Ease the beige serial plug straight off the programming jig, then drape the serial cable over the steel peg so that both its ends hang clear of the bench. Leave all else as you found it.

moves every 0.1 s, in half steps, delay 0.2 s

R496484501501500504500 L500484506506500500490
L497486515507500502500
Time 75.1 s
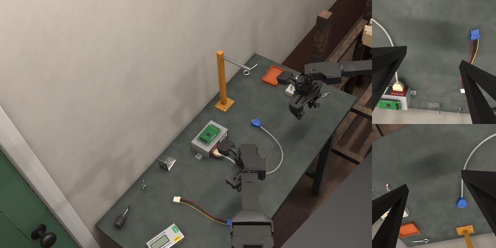C552 R576819502502600500427501432066 L514823435500600499426499432066

L496490532510498505500
L491492563515496511500
L485494594520494517500
L481492619525492523500
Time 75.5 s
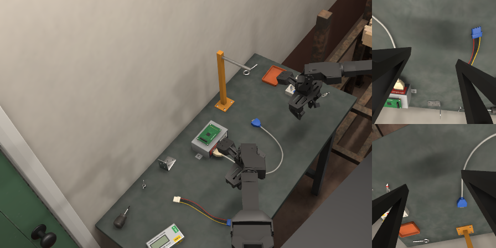C552 R576819502502600500427501432066 L513823438498600501427499431056

L475494634529492528500
L472500640530490529500
L469506642532490531500
L467518634532490531500
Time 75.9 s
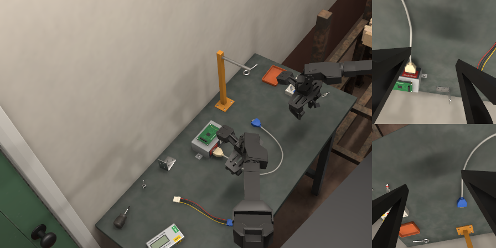C552 R576819502502600500427501432066 L509825457484598512431498427056

L463528621530492529500
L467530597528494526500
L472524572523496520500
L482512547517496514500
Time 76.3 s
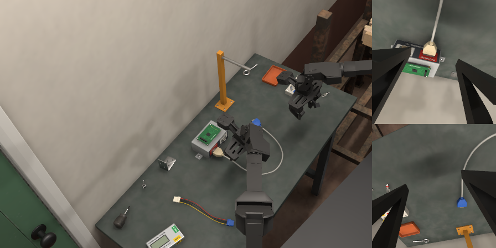C552 R576819502502600500427501432066 L504831474469592523435497424056

hold
L499486517508500503500
hold
L503478510506502500493
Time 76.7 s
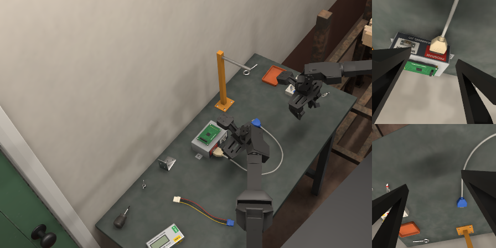C552 R576819502502600500427501432066 L501836480462588527438497422056

L499486511505502503500
L493500511507500505500
L480518514509500511500
L466536519513500515500
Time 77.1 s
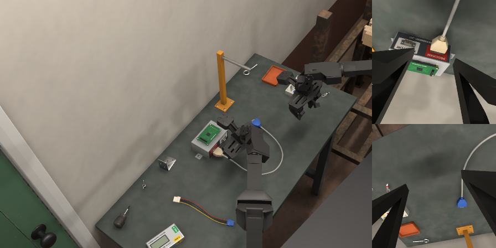C552 R576819502502600500427501432066 L501837481462588527437497422049

L454550520514500522500
L447554524516500525500
L449548523515500524500
L456538519515500521500
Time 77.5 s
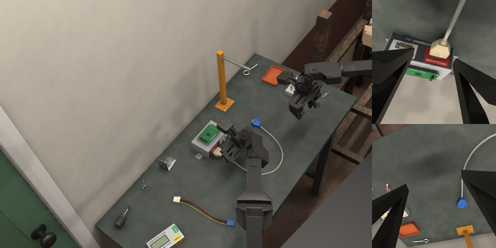C552 R576819502502600500427501432066 L497844483455583532438496422049

L466524516511500517500
L476510512509500511500
L485500510
hold
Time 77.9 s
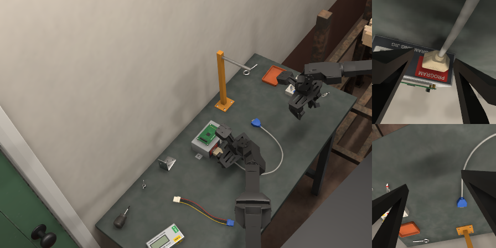C552 R576819502502600500427501432066 L491852485446576537439495421049

hold
hold
L494484508504500502500
L492484509505500503500
L491482511507498505500
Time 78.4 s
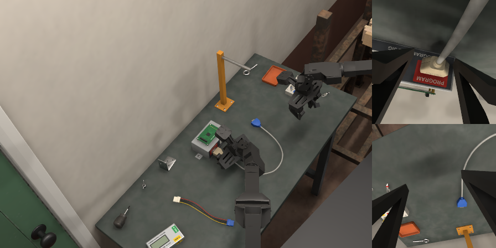C552 R576819502502600500427501432066 L490854486445575537439494421049

L489476515508496506500
L486470517511494509500
L487466519
L490466516509496508500
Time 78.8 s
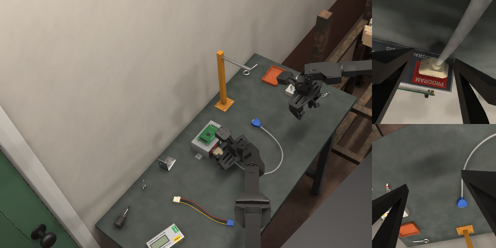C552 R576819502502600500427501432066 L489854486443574537440494420049

hold
hold
hold
hold
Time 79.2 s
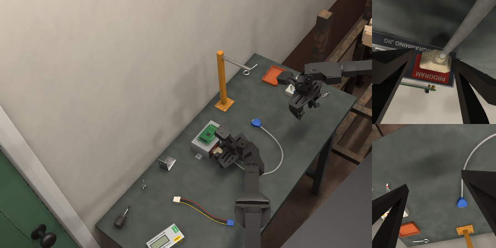C552 R576819502502600500427501432066 L487853487440571537442494419049

L501478510506500500460
L502478509506500500460
L502478509506500500460
L503476510506500500490
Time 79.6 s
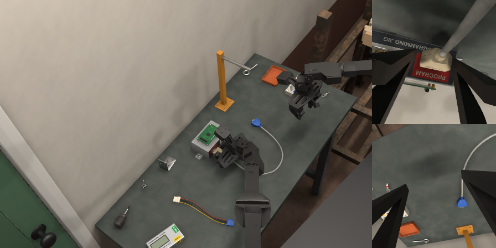C552 R576819502502600500427501432066 L487852487440571537442494419033

L503476510506500500490
L503476510506500500490
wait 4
L515474508
L528472505
L539468503
L549468503506502500500
L559466502
L567464501
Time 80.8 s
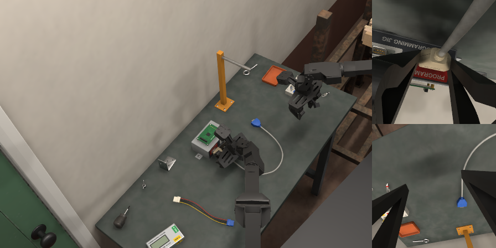C552 R576819502502600500427501432066 L487852487439571537443494418032

L574464500
L578462499
L578462499
L574462503
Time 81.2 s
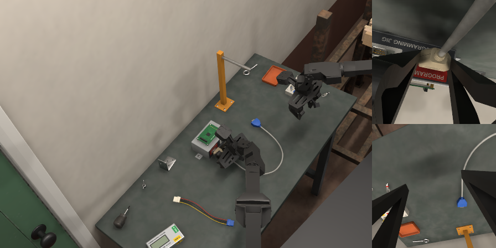C552 R576819502502600500427501432066 L487852486438570536444493418032

hold
hold
hold
L492468506
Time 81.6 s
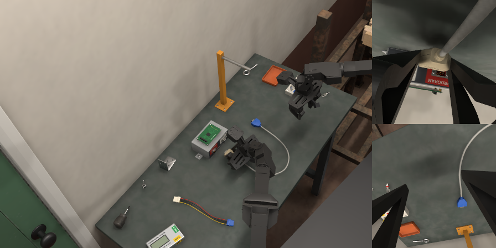C552 R576819502502600500427501432066 L498854485440571537441492420032

L500486503507496499500
L504498502
L507506502506498500516
L507508502
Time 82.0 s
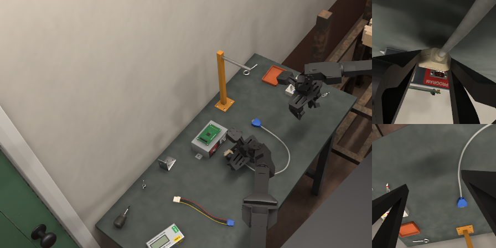C552 R576819502502600500427501432066 L497854485440571537442493419032

hold
hold
hold
hold
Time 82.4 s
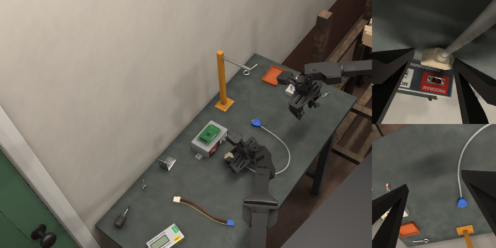C552 R576819502502600500427501432066 L497857484439571536444494418048

R492492494501506504464 L508464501503504497500
R486498486498512504500 L513436494502504493500
R478508474498524504500 L519398473498508486500
R470514462498532504500 L523362456497510479500
R464516455498540504500 L521342435496512474500
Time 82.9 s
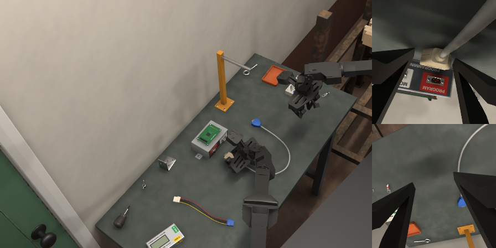C552 R575819502501600500425501434033 L497857483440572536443493418048

R462516449497544505500 L514350415494512471500
R462518449497544505500 L501370397491512471500
R461518452497546505500 L492386386491510471500
R463520453497546505500 L487398380491510471500
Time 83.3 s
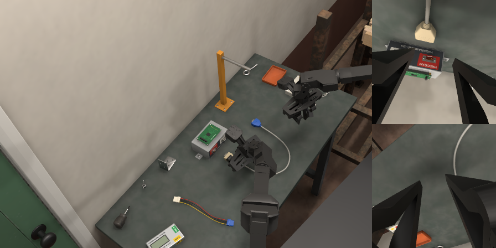C552 R572824496502600498412501452030 L501841473452581533436494423048

R463522453497546505500 L484406377491510471500
R463524453498546507500 L485414374489510472500
R463524453498546507500 L483422378489510472500
R464526455497546505500 L486436397492508478500
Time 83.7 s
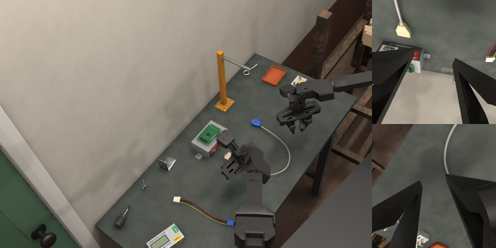C552 R568829488501600496402501478030 L500829453467590527430496428048

R464528457497546505500 L488450424496504483500
R466532460497546505500 L494462456
R466534463497546505500
R473538468497544505500
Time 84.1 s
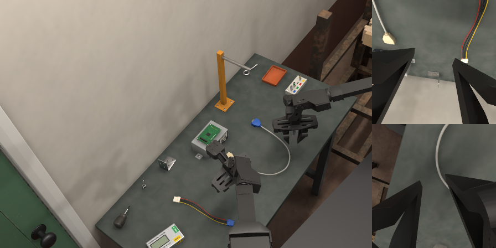C552 R564836481500600495400500506030 L497821436480596521426500432048

R478540474497542505500
R484534482498534504500 L499476498
R492528488498524501500
R496516493
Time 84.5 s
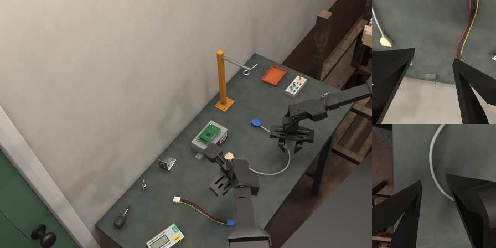C552 R560843477498600494405500532030 L497821433482596520426501432048

R498504494498506501500
R499498496
hold
R497496497500500503493
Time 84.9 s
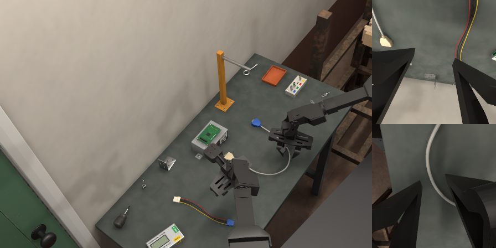C552 R560848476498600494409500542030 L497821433482596520426501432048

R499502496
R500512497
R505528496
R506538495
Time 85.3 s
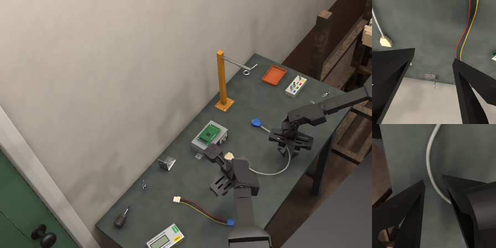C552 R560848475497600494409500542023 L497821433482596520426501432048

R506540495
R503532495
R502520496
R499510496
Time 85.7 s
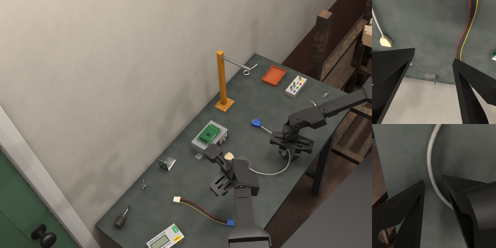C552 R561855475497600494410500543023 L497821433482596520426501432048

hold
hold
R499500496498498501477
L498476501
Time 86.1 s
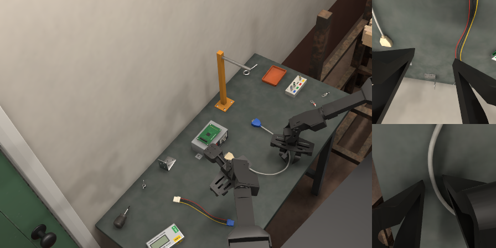C552 R561857475497600494410500543023 L497821433482596520426501432048

hold
hold
hold
hold
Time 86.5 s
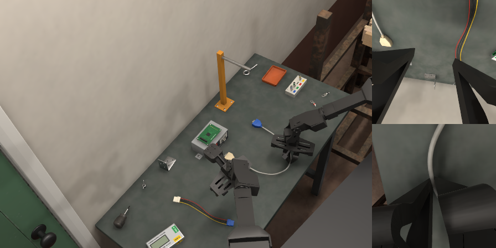C552 R562857475498600494409501542003 L497821433482596520426501432048

R490482503501500507500
R487464506501502510500
R482440510501504517500
R475414516504508523500
R467386523505512530500
R461370528504514536500
R456354535505514540500
R451340542506516544500
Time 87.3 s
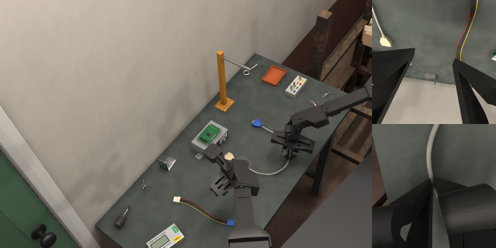C552 R560851476492600495411495545003 L497821433482596520426501432048

R446330548506518547500
R442324552507518552500
R437322559509518553500
R437324564509518553500
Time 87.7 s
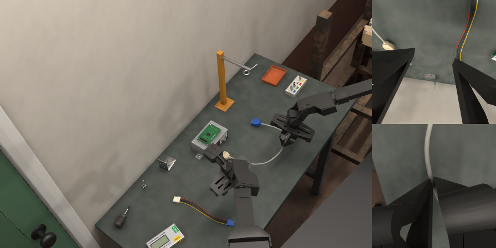C552 R555833481474597499417478552003 L497821433482596520426501432048

R439330573507520552500
R442336583507520552500
R449342594507520552500
R456346603510518552500
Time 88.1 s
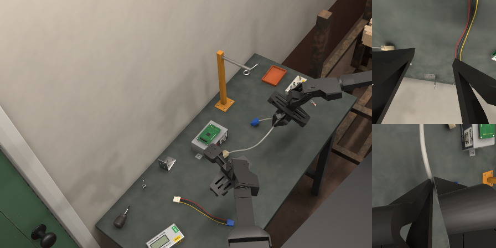C552 R546813490454588506430459559003 L497821433482596520426501432048

R468356611509518550500
R484362614509518550500
R496370609509516548500
R506378600509514545500
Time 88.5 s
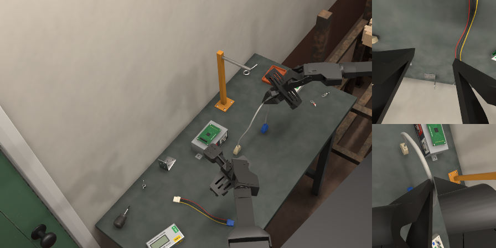C552 R538797507435575516449442564003 L497821433482596520426501432048

R515396582508512538500
R519410565506510532500
R519422547505508525500
R517430533504506520500
